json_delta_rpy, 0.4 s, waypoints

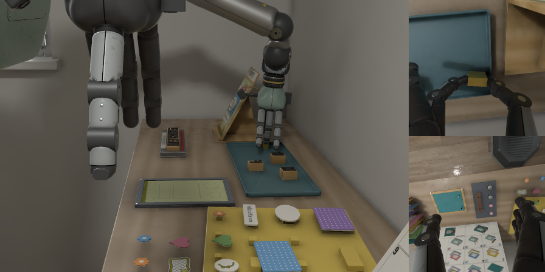R 366 -482 291, 0 0 -100, 0 100 0, 126, tips 0 -75 145, 23 74 147, 0 74 147, -23 74 147. L 628 430 38, -7 6 -100, 11 99 5, 27, tips 0 24 144, 23 -98 133, 0 -21 146, -23 -98 133. Base. Camera 434 -887 398, 1 96 -26, 100 -1 1

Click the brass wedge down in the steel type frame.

{"right": {"position": {"x": 0.1, "y": 0.0, "z": 0.0}, "rotation": {"roll": 0.0, "pitch": -0.1, "yaw": 0.0}}, "left": {"position": {"x": 0.2, "y": 0.1, "z": 13.4}, "grip": 0.10, "thumb": {"thumb_x": 0.0, "thumb_y": -21.0, "thumb_z": -8.0}, "index": {"index_x": 0.0, "index_y": 9.3, "index_z": 7.1}, "middle": {"middle_x": 0.0, "middle_y": 29.3, "middle_z": -12.6}, "ring": {"ring_x": 0.0, "ring_y": 9.2, "ring_z": 7.0}}, "base": {"forward": 0.0, "left": 0.1, "turn_left": 0.0}}
